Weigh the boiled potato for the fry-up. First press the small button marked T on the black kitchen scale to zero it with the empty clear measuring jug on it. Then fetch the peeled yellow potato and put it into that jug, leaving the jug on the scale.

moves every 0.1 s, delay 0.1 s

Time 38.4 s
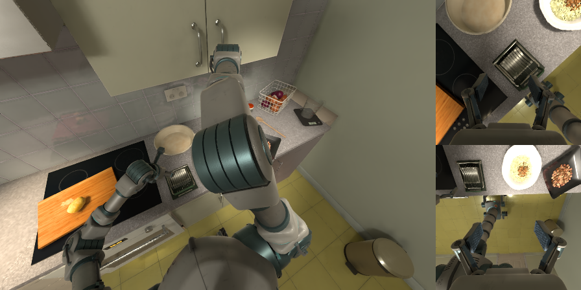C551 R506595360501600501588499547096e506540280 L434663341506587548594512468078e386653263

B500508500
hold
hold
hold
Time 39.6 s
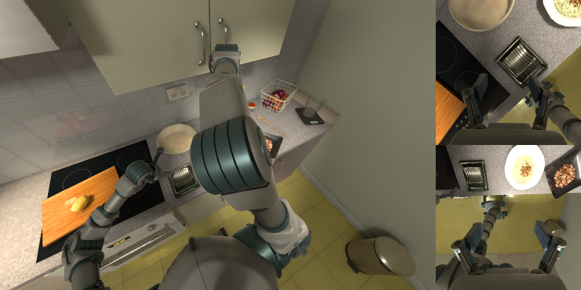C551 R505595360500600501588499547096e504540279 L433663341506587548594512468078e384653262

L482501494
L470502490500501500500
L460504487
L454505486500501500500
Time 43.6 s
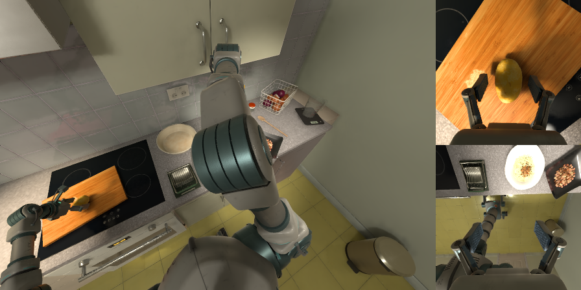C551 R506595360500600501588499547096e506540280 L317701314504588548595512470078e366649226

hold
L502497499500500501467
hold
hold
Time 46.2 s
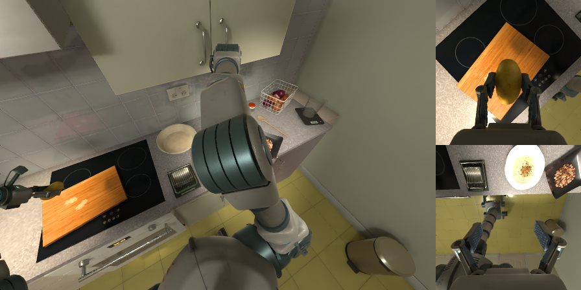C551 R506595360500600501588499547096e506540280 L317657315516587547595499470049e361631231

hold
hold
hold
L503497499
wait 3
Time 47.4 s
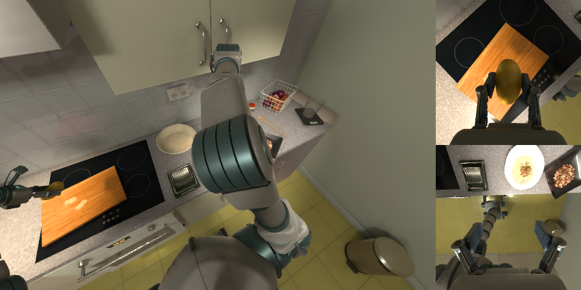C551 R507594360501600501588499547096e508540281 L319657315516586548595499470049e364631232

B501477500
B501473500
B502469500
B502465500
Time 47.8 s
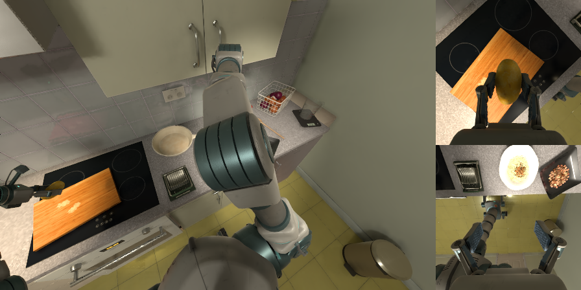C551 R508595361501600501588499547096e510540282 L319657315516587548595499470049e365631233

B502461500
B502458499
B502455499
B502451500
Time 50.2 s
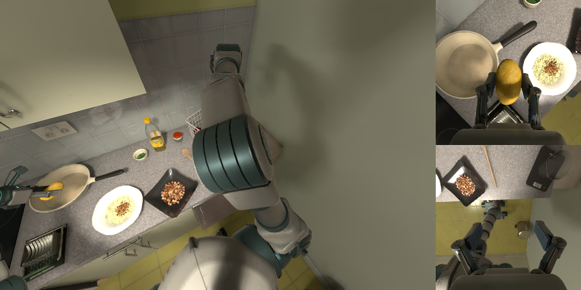C551 R506595360500600501588499547096e509540282 L318657314516587547595499470049e365631233

B503434499
B504435500
B504437500
B503440500
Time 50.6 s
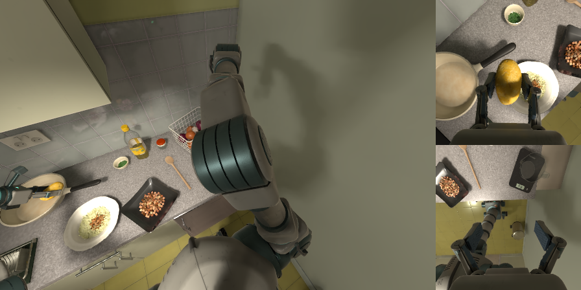C551 R506595360500600501588499547096e505540279 L317657314516587547595499470049e361631231

B502443499
B502446499
B503450500
B503453500
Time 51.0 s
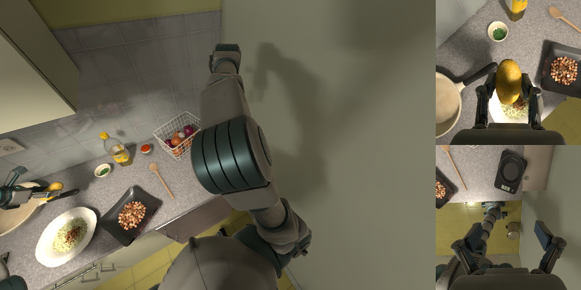C551 R506595360500600501588499547096e504540279 L317657314516587547595500470049e360631230

B502456500
B502460500
B502464500
B501468499
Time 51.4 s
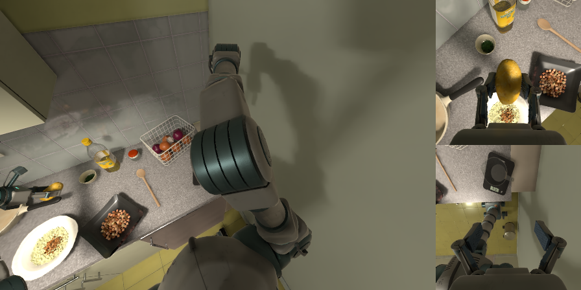C551 R505595360500600501588499547096e506540280 L317657314516587547595499470049e362631231

B501472499
B501476500
B501481500
B501485500
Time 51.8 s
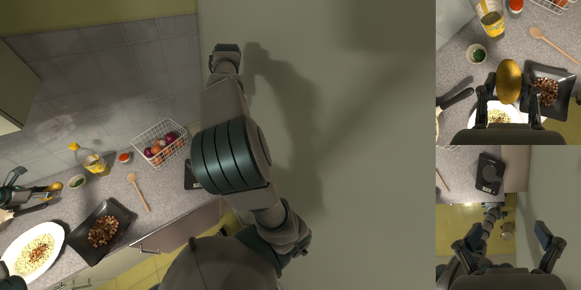C551 R505595360500600501588500547096e505540279 L317657314515587547595500470049e361631231

B501490500
B500494500
hold
R499498497
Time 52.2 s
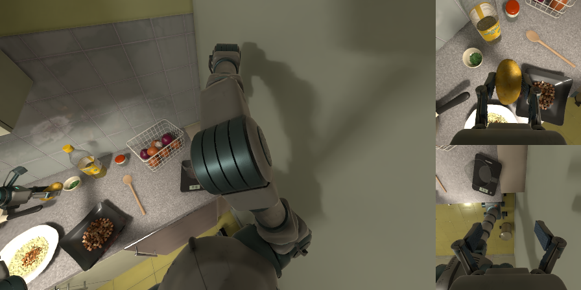C551 R505595360500600501588500547096e504540278 L317657314516587547595499470049e360631230

hold
hold
hold
hold
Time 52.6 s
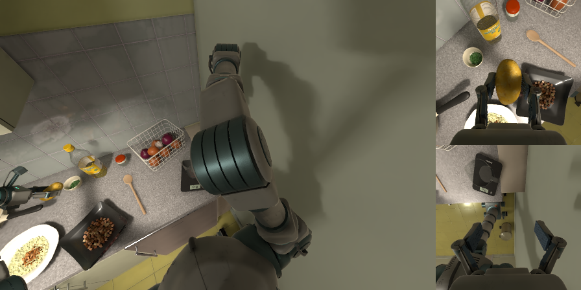C551 R506594360501600501588499547096e505540279 L317657314516587548595499470049e361631231

hold
hold
hold
hold
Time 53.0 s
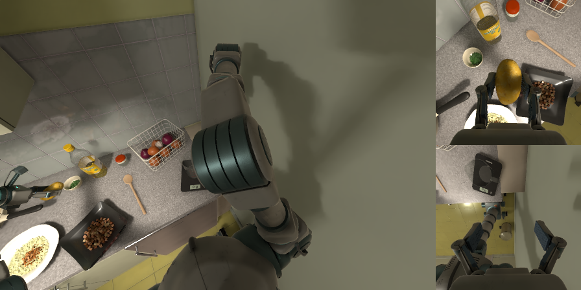C551 R506595360500600501588499547096e506540280 L318657314516587547595499470049e361631231

L511498502499500500500
L522498506498500501500
L533498510497500501500
L542498513496500501500
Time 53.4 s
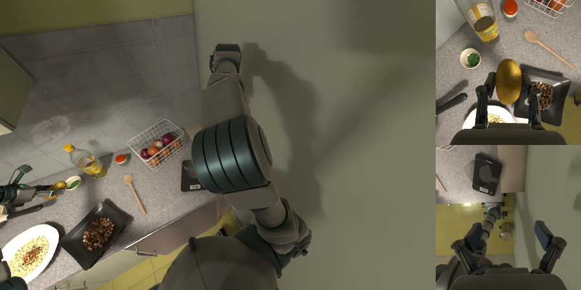C551 R506595360500600501588499547096e506540280 L326657317514588545595500470049e362633229

L548499516496500501500
L550499517496500501500
L551499517496500501500
L551499516495500501500
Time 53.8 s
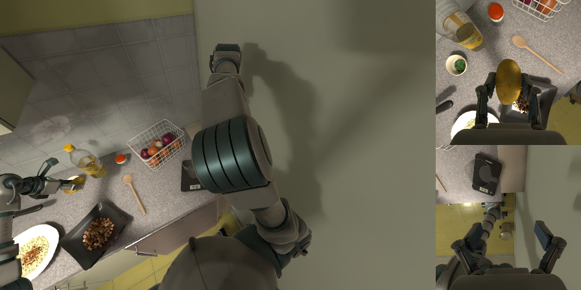C551 R506595360500600501588499547096e506540280 L344657323512591540596500471049e362636231

L551499516495500500500
L550498517495500501500
L549498517495500501500
L549498516496500501500
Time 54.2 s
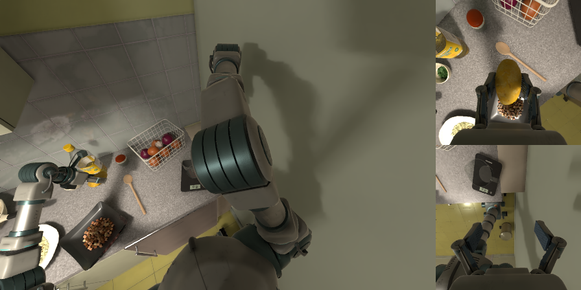C551 R506595360500600501588499547096e505540279 L365658331510594533596500471049e365637241

L550499516496500501500
L549498516495500501500e516504533
L549499516495501501500
L550499517496500502500
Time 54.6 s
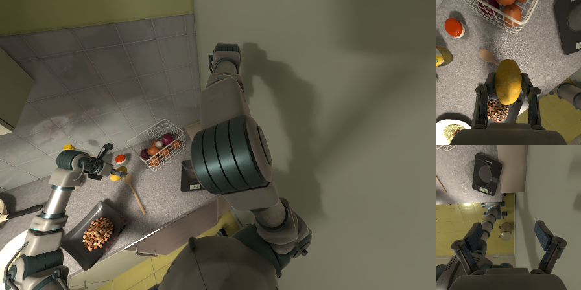C551 R506595360500600501588499547096e505540279 L386658338509596526596499471049e372638254

L550499517496500502500e516490531
L550498516495500501500e517485531
L549498516495500501500e519483531
L549499516496500501500e523485532
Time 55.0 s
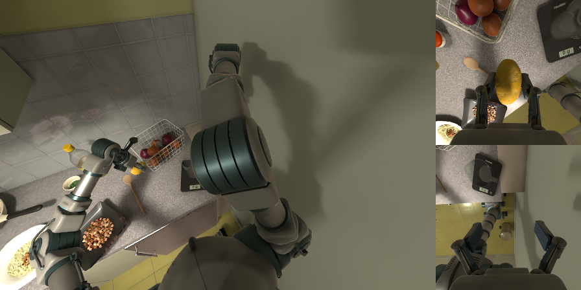C551 R506594360500600501588499547096e505540279 L408659345506598518596499471049e380633267

L548499516496500501500e528490532
L550498516496500501500e530485532
L549499516496500502500e532485530
L549499516496499502500
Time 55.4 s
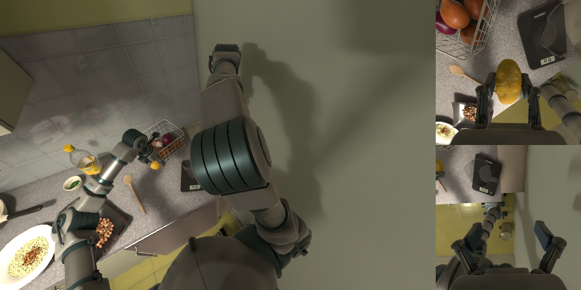C551 R506595360500600501588499547096e504540279 L431659353503599510596500471049e392627281

L549498516496499501500
L548498516496500501500
L546499515496500501500
L542498513497500501500
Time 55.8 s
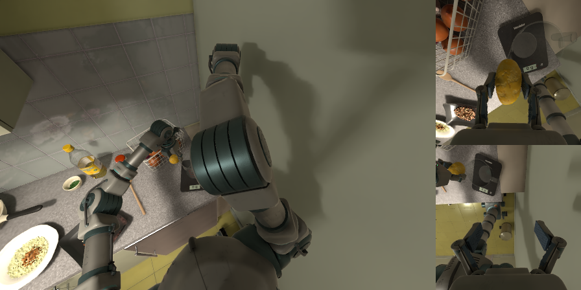C551 R505595359500600501588499547096e504540278 L452660361501600503596499472049e412622292

L532498510498500501500
L521498506499500501500
L509498502
hold
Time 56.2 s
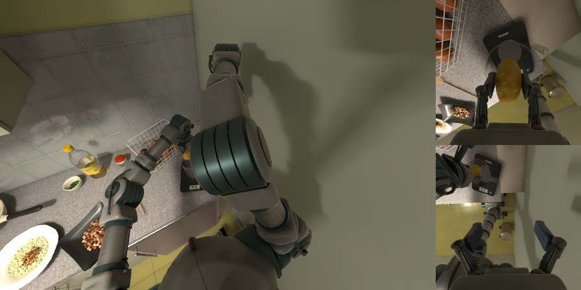C551 R505595359500600501588499547096e503540278 L462660364500600500596500472049e423620295

hold
hold
hold
hold
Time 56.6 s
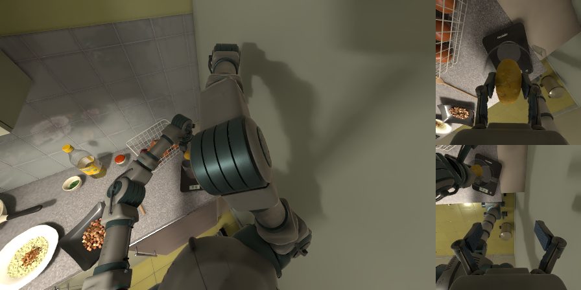C551 R505595359500600501588499547096e504540278 L462660364500600500596500472049e423620295

L499498497
L498499497
hold
hold
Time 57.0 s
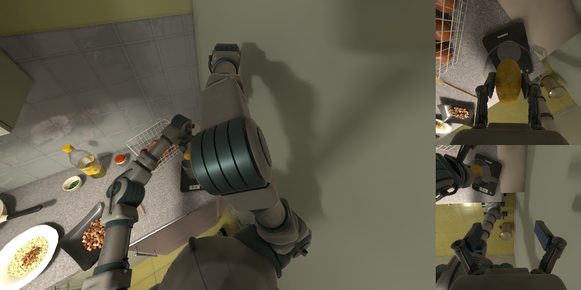C551 R505595359500600501588499547096e504540278 L462660364500600500596500472049e422620295

hold
L501506499
L502515500
L502521500
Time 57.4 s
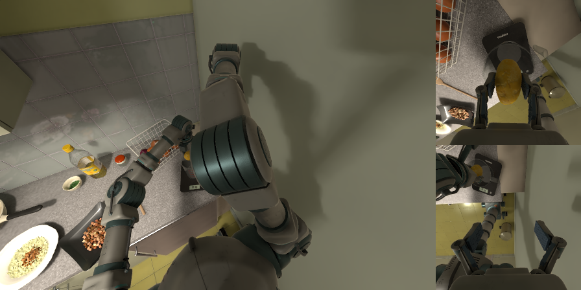C551 R505595359500600501588499547096e504540278 L462664364500600500596500472049e423622295

L501524500500500500500
L501527499
L500526498
L500526497
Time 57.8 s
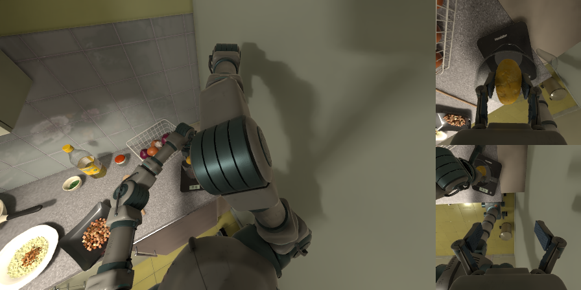C551 R505595359500600501588499547096e504540278 L463676365500600500596500472049e424628295

L499527498
L499527498
L500526498
L500523498
